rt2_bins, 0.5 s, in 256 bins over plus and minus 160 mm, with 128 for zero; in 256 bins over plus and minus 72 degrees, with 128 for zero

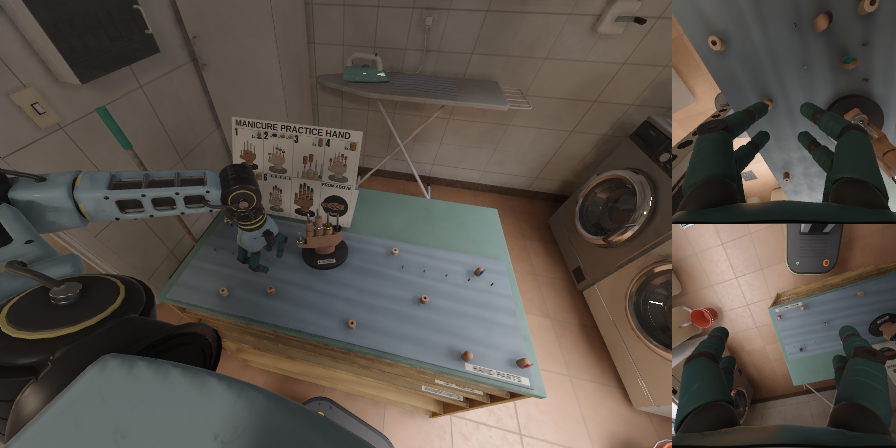R 333 -240 456, 0 0 -100, 0 100 0, 112, tips 19 -66 131, 19 66 131, -19 66 131, -19 -66 131. L 333 347 123, 1 0 -100, 100 -8 1, 32, tips 19 24 131, 19 -24 131, -19 -24 131, -19 24 131. Base. Head 29 49. Camera 120 38 631, 58 31 -75, 48 -88 0

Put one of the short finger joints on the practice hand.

0 128 128 128 128 128 128 0 128 128 128 128 128 128 128 128 128 128 128 128 117 131 100 128 128 120 181 128 128 128 128 128 128 128 128 128 128 128 128 128 128 128 128 128
